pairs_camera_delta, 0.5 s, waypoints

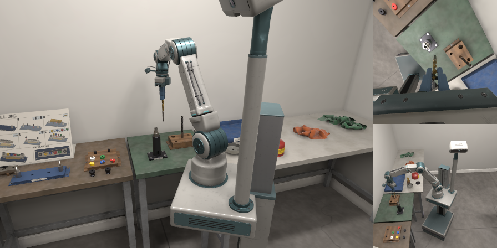R -134 -152 1455, -1 92 39, 26 -38 89, 11. Base. Camera 801, 1 -92 -39

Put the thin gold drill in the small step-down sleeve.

position x=-42 y=+22 z=-22 rotation rx=+0.2 ry=-12.2 rz=-4.9 grip=-10 | base forward=+0 left=+0 turn_left=+0.0
